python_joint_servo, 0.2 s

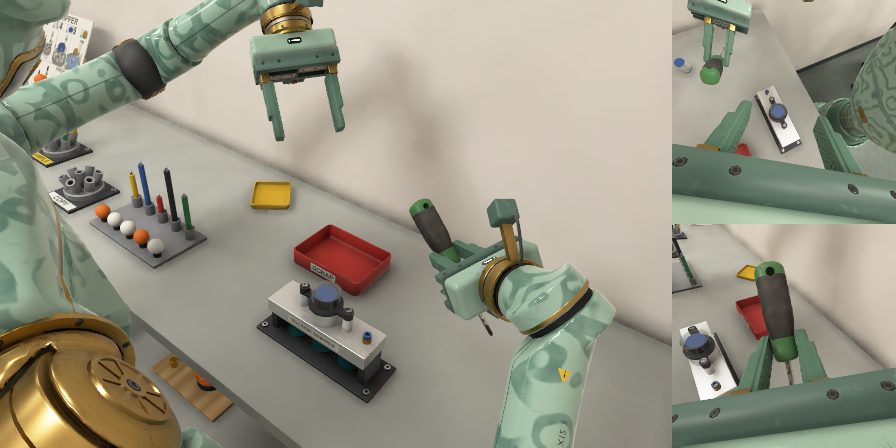R joints 43 44 -15 106 -108 79 -75, 545 -189 219, 40 83 -39, 91 -29 30, 27. L joints 102 23 -59 86 -97 110 -80, 456 4 359, -22 -62 -75, -90 42 -9, 70. Torso joints 300. Base. Camera 80 -455 614, 57 60 -57, 75 -66 5
right.servo_j([0.756, 0.762, -0.261, 1.858, -1.892, 1.384, -1.312])
right.gripper.move(0.027)
left.servo_j([1.774, 0.399, -1.023, 1.506, -1.691, 1.926, -1.395])
left.gripper.move(0.070)
torso.move(0.300)
base.move(0.000, 0.000, 0.000)

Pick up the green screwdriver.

right.servo_j([0.701, 0.656, -0.198, 1.953, -1.947, 1.267, -1.206])
right.gripper.move(0.017)
left.servo_j([1.900, 0.318, -1.097, 1.331, -1.752, 1.948, -1.574])
